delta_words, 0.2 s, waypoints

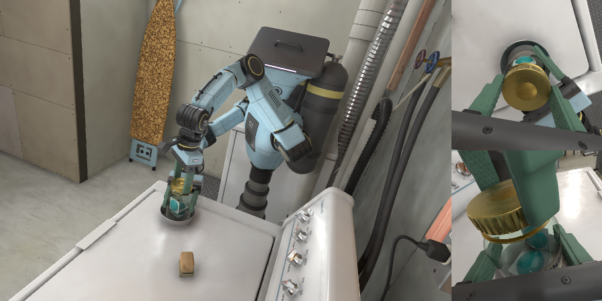R -51 541 692, -7 25 -97, -100 1 7, 73. L -51 467 707, -3 100 -3, -51 0 86, 63. Camera 1515, 8 43 90, 98 -18 0

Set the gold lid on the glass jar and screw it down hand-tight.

R right 0 cw 1 close 10 L right 2 down 2 away 1 tipaway 1 tipright 2 close 10
